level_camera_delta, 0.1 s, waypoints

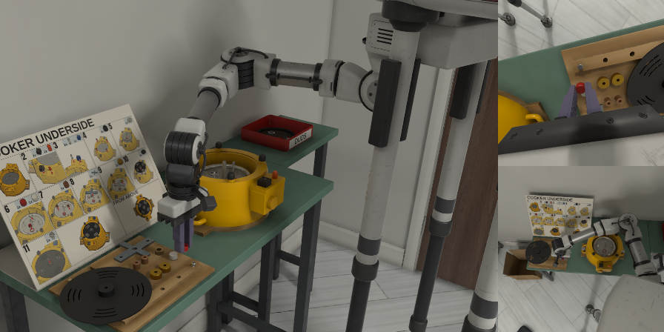R -117 632 994, 0 100 -1, -55 -1 -84, 16. Base. Camera 1447, 2 41 91, 100 -4 0

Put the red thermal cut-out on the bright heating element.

R518425541500500500484 B500500500
